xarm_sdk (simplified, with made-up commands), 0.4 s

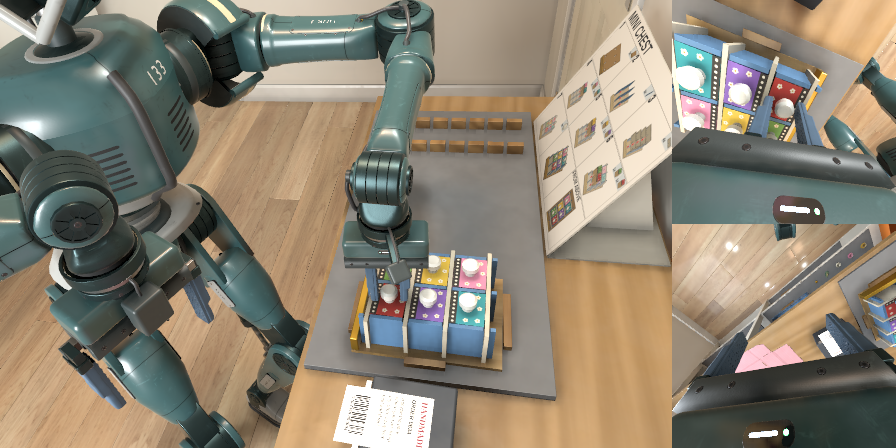R 373 -195 257, 0 0 -100, 0 100 0, 110. L 458 99 104, 0 0 -100, -86 -52 0, 31. Base. Camera 749 -303 706, -50 54 -68, 79 60 -11
right.set_servo_cartesian([373.3, -195.0, 257.2, 180.0, 0.0, 180.0])
right.set_gripper_position(850)
left.set_servo_cartesian([457.6, 98.7, 103.7, 179.8, -0.2, -58.9])
left.set_gripper_position(243)
base.move(0.0, 0.0, 0.0)

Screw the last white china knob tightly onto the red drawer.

right.set_servo_cartesian([373.2, -195.1, 257.4, 180.0, 0.0, 180.0])
left.set_servo_cartesian([457.5, 98.3, 103.9, 179.9, -0.1, -4.0])
base.move(-0.1, 0.1, 0.0)
